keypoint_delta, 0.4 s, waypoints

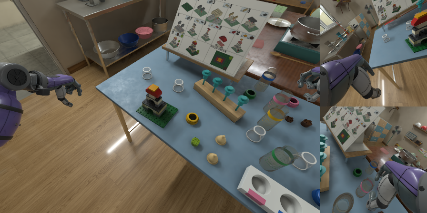R 518 381 361, -7 100 1, 19 0 98, 20, tips 16 22 107, 17 71 107, 6 44 74, -10 40 66. L -339 427 374, 0 100 0, -26 0 -96, 27, tips 14 -18 124, 15 -76 125, 7 -43 74, -10 -41 66. Base. Head 0 52. Camera 1316, 0 79 61, 100 0 0

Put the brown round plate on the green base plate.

R572573490491499514506499499t501501500i500500500m500500500r500500500 L500501500501499504499499495t500500500i500500500m500500500r500500500 B500500500 E499499
